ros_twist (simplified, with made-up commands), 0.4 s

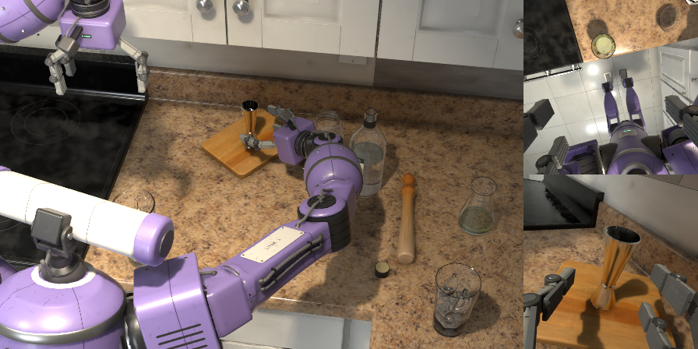R 851 -190 90, 59 73 -34, 78 -62 2, 90. L 414 11 550, 0 0 -100, 0 -100 0, 128. Camera -739 -474 1521, 70 12 -70, 16 -99 -1

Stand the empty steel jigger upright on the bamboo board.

right_twist: {linear: {x: -0.095, y: -0.120, z: 0.112}, angular: {x: 0.00, y: 0.00, z: 0.00}}
right_gripper: {position: 0.090}
left_twist: {linear: {x: 0.000, y: 0.000, z: 0.000}, angular: {x: 0.00, y: 0.00, z: 0.00}}
left_gripper: {position: 0.128}
